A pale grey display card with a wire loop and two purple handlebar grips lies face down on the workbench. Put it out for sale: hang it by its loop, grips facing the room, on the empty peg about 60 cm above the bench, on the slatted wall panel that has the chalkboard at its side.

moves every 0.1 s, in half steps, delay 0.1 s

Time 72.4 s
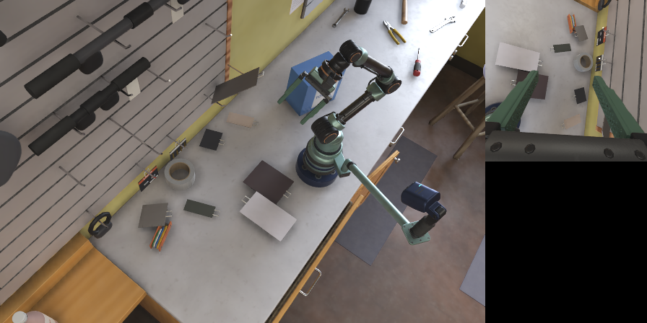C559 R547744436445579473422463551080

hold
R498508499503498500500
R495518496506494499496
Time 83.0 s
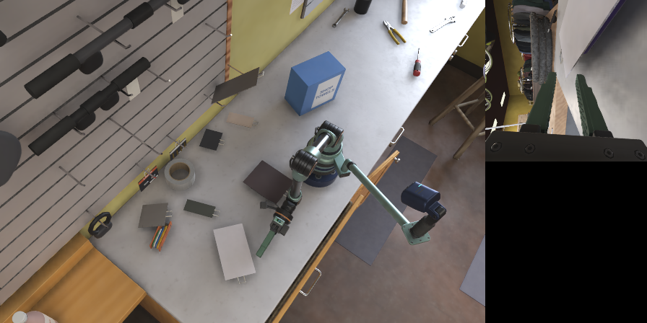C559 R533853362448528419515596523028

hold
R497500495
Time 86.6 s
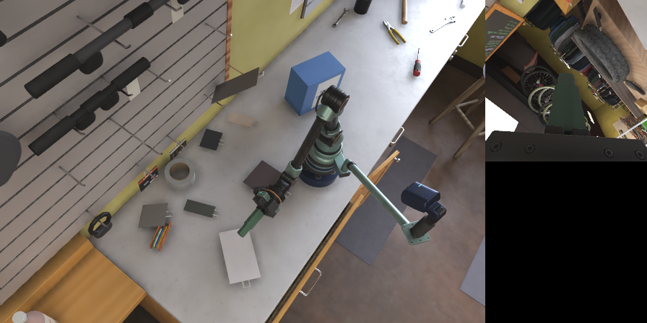C559 R514801360437513423561569462000

R517530498514494511500
R531556496524490521500
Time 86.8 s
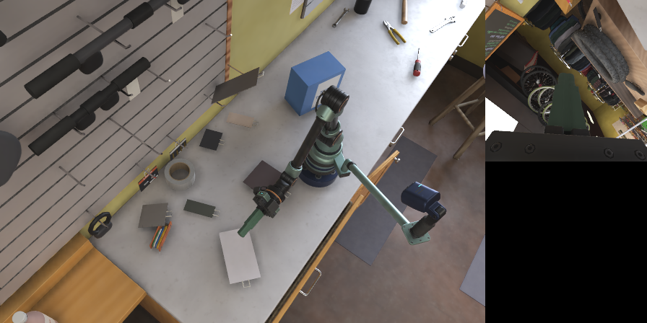C559 R515802360438513423561570463000

R543578493533484529506
R552590492537482534500
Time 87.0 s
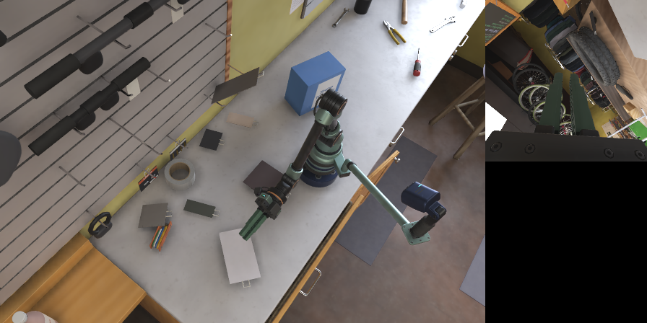C559 R517807360439515422557577471010

R553596494539480538507
R556598493539478538500
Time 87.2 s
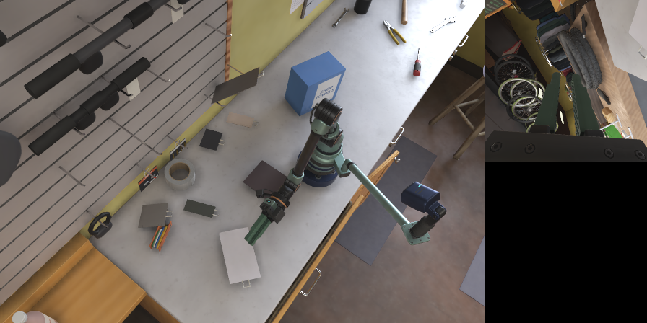C559 R523817359442519420548587486016

R556598493539476538504
R549594493532478533500
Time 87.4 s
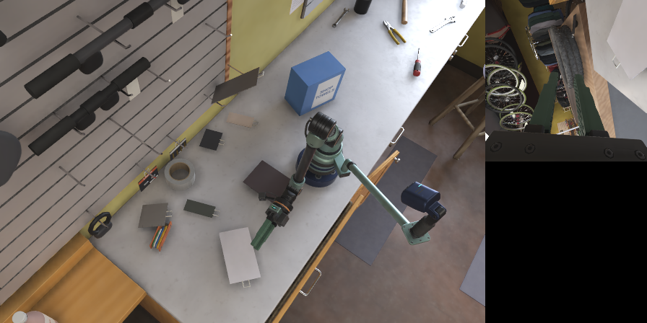C559 R529827359446522419535594502023

R538586494525482527500
R524576496515490517500
